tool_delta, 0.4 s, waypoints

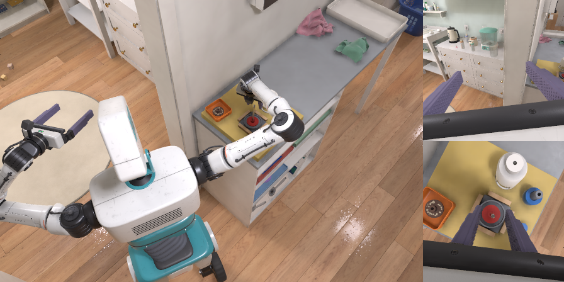R 151 1229 992, 15 94 32, 90 1 -45, 48. L -515 935 742, 31 29 91, 95 -9 -30, 128. Base. Camera 1413, -3 84 54, 100 4 0

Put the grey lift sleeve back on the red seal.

R538546479498499504500 L500500500 B500500500
